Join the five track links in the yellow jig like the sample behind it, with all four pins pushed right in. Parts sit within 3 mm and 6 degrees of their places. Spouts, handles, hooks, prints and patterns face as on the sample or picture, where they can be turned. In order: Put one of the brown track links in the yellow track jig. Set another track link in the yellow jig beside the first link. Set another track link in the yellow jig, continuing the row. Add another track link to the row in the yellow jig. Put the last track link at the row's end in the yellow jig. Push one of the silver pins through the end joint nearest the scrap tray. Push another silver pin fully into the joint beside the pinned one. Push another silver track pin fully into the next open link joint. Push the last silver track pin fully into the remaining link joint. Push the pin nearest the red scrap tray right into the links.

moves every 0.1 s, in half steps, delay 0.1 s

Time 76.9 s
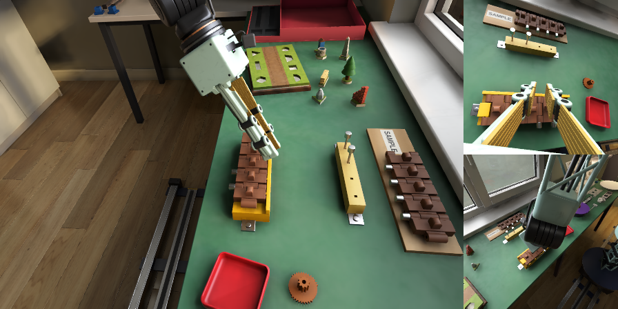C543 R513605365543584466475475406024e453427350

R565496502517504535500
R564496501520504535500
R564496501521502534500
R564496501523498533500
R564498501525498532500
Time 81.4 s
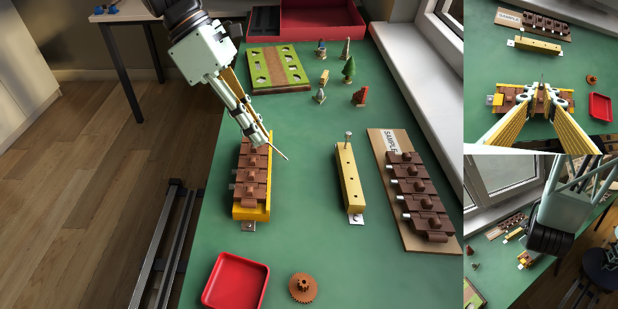C543 R504602372551580469477478405012e445426353

R419512510502488463500
R419512510505488461500
R417512511508486458500
R417522511510488457500
R419532510511490456500
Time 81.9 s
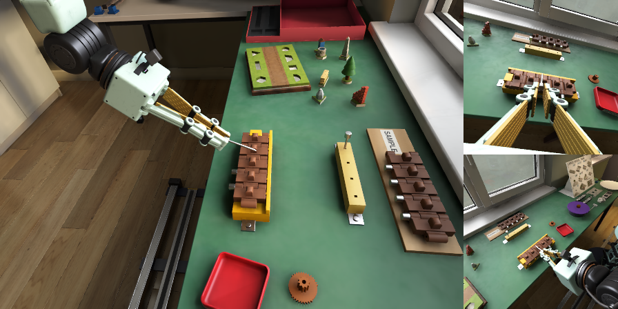C543 R482606375579558482484491402012e415438371

R438546508507492464500
R464556503503496475500
R489554499501500489500
R500540497500500497500
R503524498
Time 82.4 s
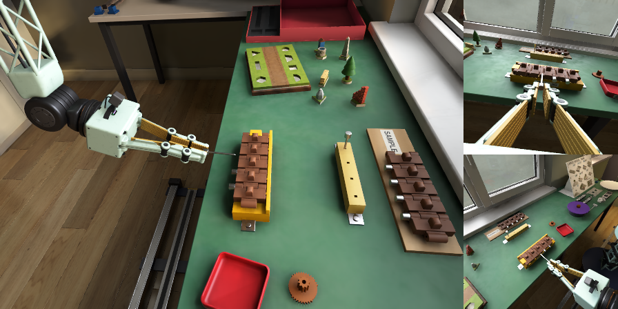C543 R470618377592537488487500401012e393467385

R504512499
R502506499
hold
hold
hold
R507500499502498499500
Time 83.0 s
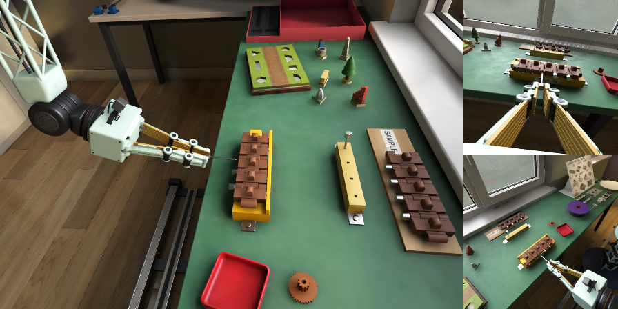C543 R471621376592538488487500401012e394471386

R513502500500496497500
R517502499500496497500
R519502498
R516500498
R513502497
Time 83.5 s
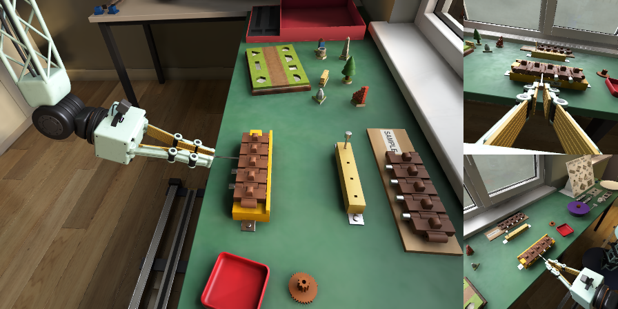C543 R474621376592537490489500401012e396472387

hold
hold
hold
R519504498500500497500
R530508497499500493500
